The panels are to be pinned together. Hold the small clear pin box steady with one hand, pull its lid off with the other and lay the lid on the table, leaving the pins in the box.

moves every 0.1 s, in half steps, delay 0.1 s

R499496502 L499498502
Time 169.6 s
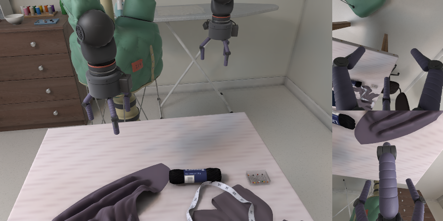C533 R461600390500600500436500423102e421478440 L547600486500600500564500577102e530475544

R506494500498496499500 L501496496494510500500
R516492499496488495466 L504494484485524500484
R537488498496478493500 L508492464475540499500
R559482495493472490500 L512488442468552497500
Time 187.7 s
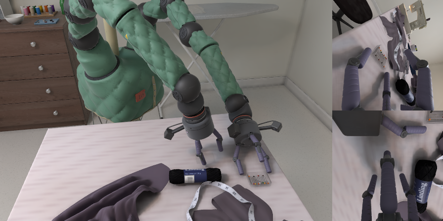C533 R528639400529596502552485416067e452527438 L560638383505527404501404473080e523581510

R470406511 L496440564
R466400512 L496436564
R466402512 L495438562
R472420510 L497448553
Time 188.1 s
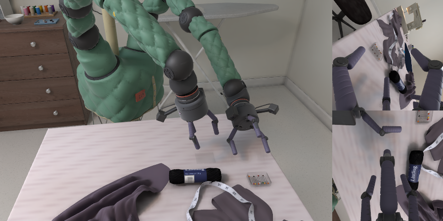C533 R522622402530595502552485416080e445517443 L560628393505527404502404473102e523569519

R479440508 L497460540
R489466505 L498476523
L499488511
hold
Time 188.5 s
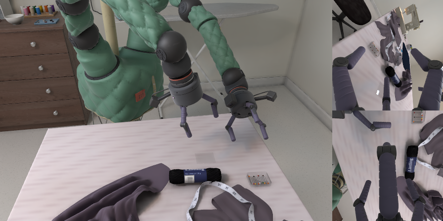C533 R519613403530596502552485416102e439511447 L560622400505527404502404473102e523561526

hold
hold
hold
hold
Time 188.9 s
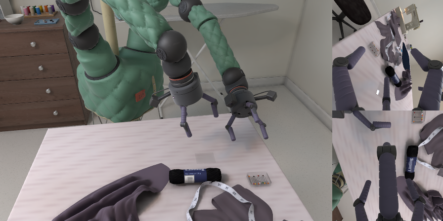C533 R519613403529596502552486416102e439511447 L560622400504527404502404473102e523561526

hold
hold
hold
hold
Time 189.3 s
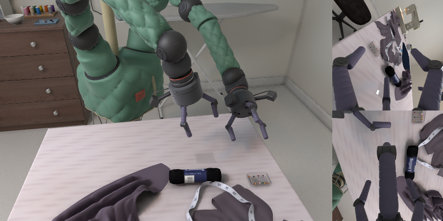C533 R519613403529596502552486416102e439511447 L560622400504527404502404473102e523561526

done
